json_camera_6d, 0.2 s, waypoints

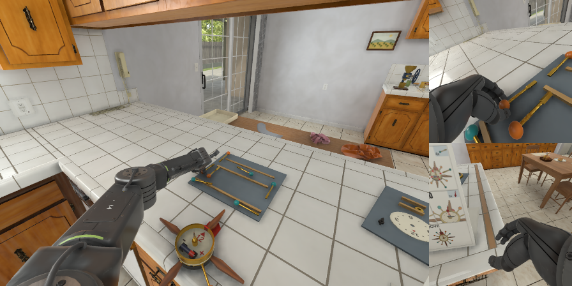R 669 533 -16, -42 48 77, 90 12 41, 32, tips 13 17 104, 20 61 105, 5 62 106, -8 34 55, -18 32 50. L -59 140 889, 28 69 66, 66 36 -66, 15, tips 13 -25 104, 20 -53 106, 5 -53 105, -8 -34 49, -17 -32 46. Base. Head 37 29. Camera 573, 0 -88 -48
{"right": {"position": [0.669, 0.533, -0.016], "rotation": [-0.099, -0.870, 0.483, 0.904, 0.124, 0.408], "gripper": 0.032, "thumb": [0.013, 0.017, 0.104], "index": [0.020, 0.061, 0.105], "middle": [0.005, 0.062, 0.106], "ring": [-0.008, 0.034, 0.055], "little": [-0.018, 0.032, 0.050]}, "left": {"position": [-0.059, 0.140, 0.889], "rotation": [0.696, -0.623, 0.358, 0.661, 0.360, -0.659], "gripper": 0.015, "thumb": [0.013, -0.025, 0.104], "index": [0.020, -0.053, 0.106], "middle": [0.005, -0.053, 0.105], "ring": [-0.008, -0.034, 0.049], "little": [-0.017, -0.032, 0.046]}, "base": [0.000, 0.000, 0.000], "head": [0.642, 0.498]}

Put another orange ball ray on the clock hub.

{"right": {"position": [0.668, 0.532, -0.017], "rotation": [-0.098, -0.870, 0.483, 0.904, 0.125, 0.408], "gripper": 0.032, "thumb": [0.013, 0.017, 0.104], "index": [0.020, 0.061, 0.105], "middle": [0.005, 0.062, 0.106], "ring": [-0.008, 0.034, 0.056], "little": [-0.018, 0.032, 0.050]}, "left": {"position": [-0.059, 0.123, 0.880], "rotation": [0.691, -0.626, 0.361, 0.662, 0.349, -0.664], "gripper": 0.001, "thumb": [0.014, -0.041, 0.099], "index": [0.019, -0.043, 0.102], "middle": [0.004, -0.045, 0.102], "ring": [-0.008, -0.033, 0.049], "little": [-0.017, -0.033, 0.045]}, "base": [0.000, 0.000, 0.000], "head": [0.641, 0.498]}
